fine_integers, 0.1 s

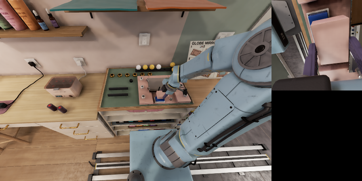R 350 -22 80, 0 18 -98, 100 1 0, 49. Base. Camera 15 181 576, 62 -3 -79, -4 -100 0
35010,-2156,8028,-21225,-21332,-1857,4924,0,0,0

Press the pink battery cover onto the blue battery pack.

34969,-2049,8041,-21226,-21333,-1862,3972,5,-4,-1
